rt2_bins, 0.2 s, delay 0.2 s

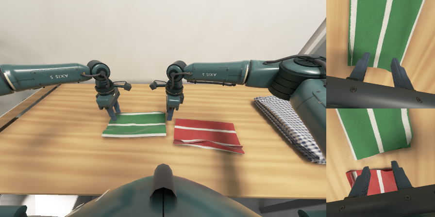R 482 -28 900, -5 10 -99, 100 -1 -5, 43. L 481 222 901, -7 -3 -100, -100 1 7, 43. Base. Head 0 43. Camera 112 0 1283, 73 0 -68, 0 -100 0

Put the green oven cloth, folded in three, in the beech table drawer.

0 146 141 121 131 130 127 156 148 138 121 127 132 128 154 128 128 128 128 128
